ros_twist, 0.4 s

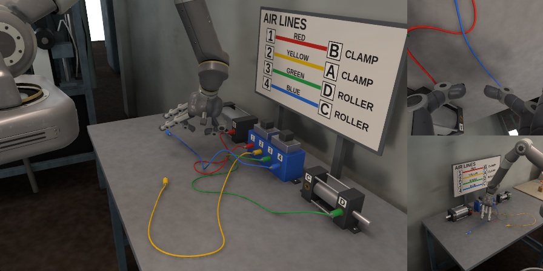R 621 167 78, 9 39 -92, -74 64 20, 30, tips 0 -28 158, 30 125 157, 0 25 160, -30 125 157. Base. Camera 0 -684 560, 54 72 -43, 80 -60 0

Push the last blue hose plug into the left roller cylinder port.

twist: {linear: {x: -0.027, y: 0.241, z: -0.013}, angular: {x: -0.26, y: -0.14, z: 0.81}}
gripper: {position: 0.031}
thumb: {thumb_x: 0.000, thumb_y: 0.000, thumb_z: 0.000}
index: {index_x: 0.000, index_y: 0.000, index_z: 0.000}
middle: {middle_x: 0.000, middle_y: 0.000, middle_z: 0.000}
ring: {ring_x: 0.000, ring_y: 0.000, ring_z: 0.000}
cmd_vel: {linear: {x: 0.000, y: 0.000}, angular: {z: 0.000}}
